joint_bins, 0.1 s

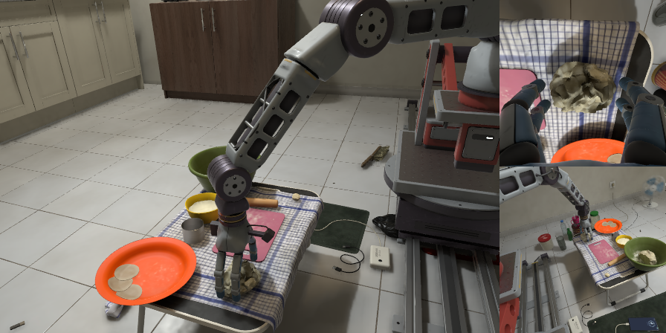R joints 48 83 57 0 40 -53, 774 -513 288, -1 1 -100, 100 9 -1, 112, tips 18 -65 147, 18 64 148, -18 63 148, -18 -63 148. Torso joints 116. Camera 1347 -221 879, -82 -36 -44, -38 93 -5

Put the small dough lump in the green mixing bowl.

128 130 126 128 128 128 215 128 128 128 128 129 128 128 129 128 128 127 128 128
